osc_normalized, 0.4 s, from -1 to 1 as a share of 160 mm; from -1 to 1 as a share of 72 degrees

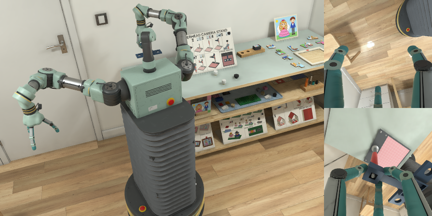R 559 -195 319, -4 0 -100, -98 17 4, 34, tips 0 -35 146, 16 11 146, -16 12 146. L 49 608 252, 0 0 -100, 0 -100 0, 142, tips 0 82 147, 71 -41 147, -71 -41 147. Base. Camera -1270 529 1216, 74 -33 -59, -45 -89 -7

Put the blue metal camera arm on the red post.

[0.002, -0.007, -0.038, 0.000, 0.000, 0.000, 0.74, 0.000, 0.000, 0.000, 0.000, 0.000, 0.000, 0.000, 0.000, 0.000, 0.000, 0.000, 0.000, 0.000, 0.000, 0.000, -1.00, 0.000, 0.000, 0.000, 0.000, 0.000, 0.000, 0.000, 0.000, 0.000, 0.000, 0.000, 0.000]
